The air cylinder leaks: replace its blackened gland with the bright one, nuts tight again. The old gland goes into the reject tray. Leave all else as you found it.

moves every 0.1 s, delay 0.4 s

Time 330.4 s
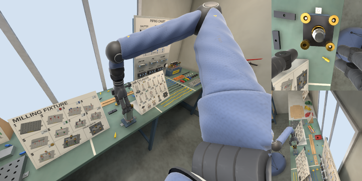C535 R479610363501600501558500419075t500451677i515548678m485548678e584492380

R488499531t500509500e488502506
R465498509t500502500e465494511
R456499483t500499500e457490511
R453498469m500490500e454490510
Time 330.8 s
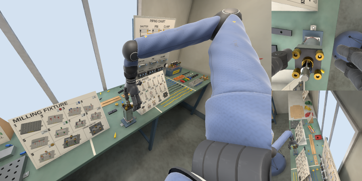C535 R494609375499600500558500419078t500448677i515548679m485548678e600498377

R456497465i500492500m500496500e459492508
R481498463i500492500m500490500e483496502
R512499465e514501497
R535498488i500496499m500499500e540509494
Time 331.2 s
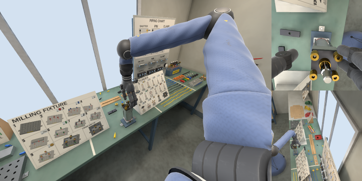C535 R481610376501600499558499419082t500451677i515559679m485551678e582494381

R544498514e553515492
R548500528e556518489
R542500530t500509499i500501500e547508485
R516499533t500506499e515494490
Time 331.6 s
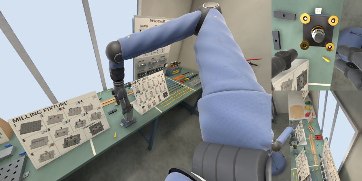C535 R479610363501600501558500419075t500450677i515548679m485547678e584493381

R486498530t500509499e485490501
R464498509t500501500e464490509
R456499484e458490511
R454498470e455490509
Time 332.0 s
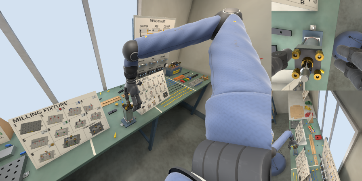C535 R495610375499600499558500419078t500448677i515548678m485548678e599495375

R457497465i500491500e459492507
R481498462i500492500m500490499e483496502
R511499465e514501497
R534498488m500499500e540509494
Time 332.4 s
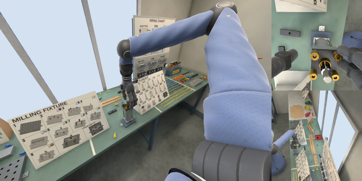C535 R481610377501600499558499419082t500451676i515559678m485551678e581490379

R544498514i500499500e553515493
R548500528e556518491
R542500530t500509500e549517490
R516499534t500505500e518510498
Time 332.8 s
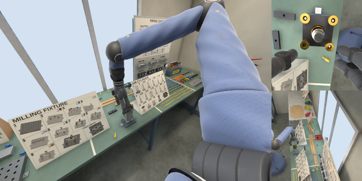C535 R479609363500600501558500419075t500451676i515548678m485548678e583489378

R488498531t500509500i500501500e487502507
R465499509t500502500e465494511
R456499483t500499500e457491511
R453498470t500499500m500491500e454490509
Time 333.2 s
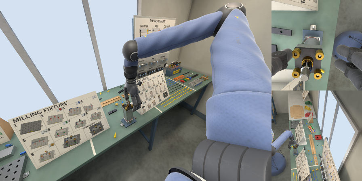C535 R495610375499600499558500419078t500447677i515548678m485548678e599494375

R456497466i500492500e459492507
R481498463i500492500e483496502
R511498464e514501497
R534498488m500499500e540509494
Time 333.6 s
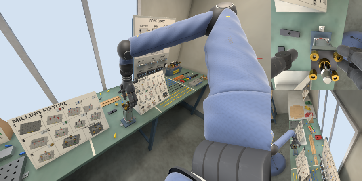C535 R481610376501600500558499419082t500451677i515558678m485551678e581490379

R544499514i500499500e553516493
R548500529e556518491
R542499530t500509500i500501500e549517490
R516499534e518510498
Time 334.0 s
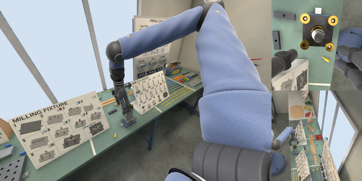C535 R479609363500600501558500419075t500451677i515548678m485548678e583489379

R487499531t500509500e487502507
R465499510t500502500e464494511
R456499484t500499500e457491511
R453498470m500491500e455490509
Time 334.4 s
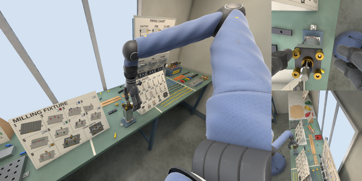C535 R495609375499600499558500419078t500447677i515548678m485548678e599495375

R456497465i500492500e458491507
R481498463i500492500m500489500
R512498465
R535498488m500499500
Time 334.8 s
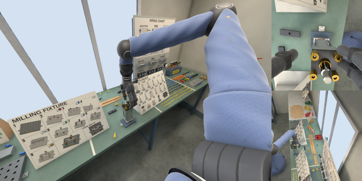C535 R481610376501600499558499419082t500451677i515559678m485552678e581491379

R543498514i500499500e552513491
R547500529e554516490
R544500528t500510500i500501500e550517489
R528499517t500506500
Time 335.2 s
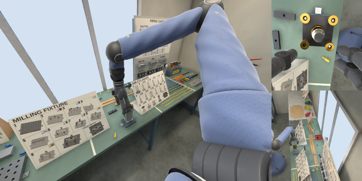C535 R479610363501600501558500419075t500450677i515548678m485547678e583490379

R511499504t500510500
Rt500502500
R498498499t500499500
R498499502
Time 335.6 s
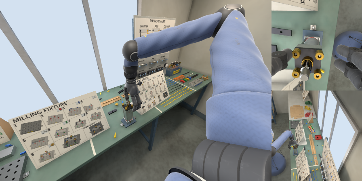C535 R495610374499600500558500419078t500447677i515548678m485548678e601495374

R489499516
R477499525
R464499508e466494511
R457498483e459488509
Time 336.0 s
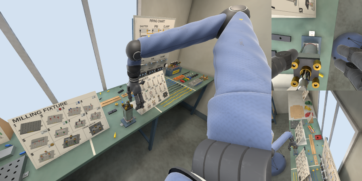C535 R496609375500600500558500418074t500451677i515548678m485548678e601495375

R453497469e455488509
R456497464i500492500m500495500e459492507
R481498463i500492500e484497502
R512499465e515502497
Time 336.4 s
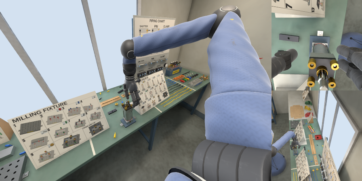C535 R485610380500600499558499418079t500450677i515548678m485555679e586492378

R535498488m500499500e541509494
R543498514i500499500e552515492
R547500528e555518491
R542500530t500509500m500501500e549518491
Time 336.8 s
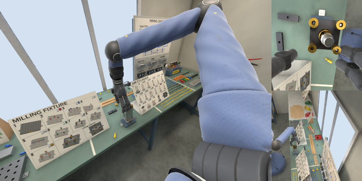C535 R475610366501600500558500419076t500450677i515550678m485548678e579489380

R516498533t500506500e518510498
R488499531t500509500e488502506
R465498510t500501500e465493511
R456499484e457490511
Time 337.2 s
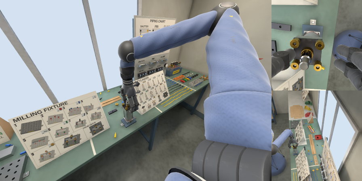C535 R491609372499600500558501419084t500442677i515548678m485548678e598495376

R453498469m500490500e454490509
R456498465i500492499m500495499e459492507
R481497463i500492499e483496502
R511499464e515502498
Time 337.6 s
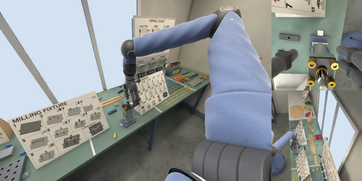C535 R485610380500600499558499418078t500451677i515548679m485555679e587493379

R534499487i500496500m500499500e540509494
R544498514e553515492
R548499529e556518490
R543500531t500509499i500501500m500501500e549518490
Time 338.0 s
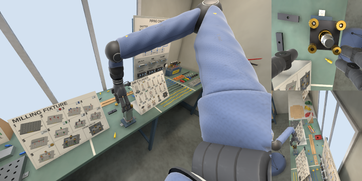C535 R475610366501600500558500419076t500451677i515549678m485548678e578489380

R516499534e518510498
R488498531t500509499e488502506
R465499509t500502500e465494511
R456499483t500499500e457491511
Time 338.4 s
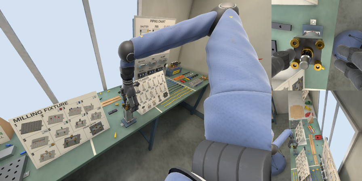C535 R491609372499600500559501419084t500442677i515548678m485548678e599495376

R453498470m500490500e454490510
R457497465i500491500e459492507
R481498463i500492500e483496502
R512499465e514501497
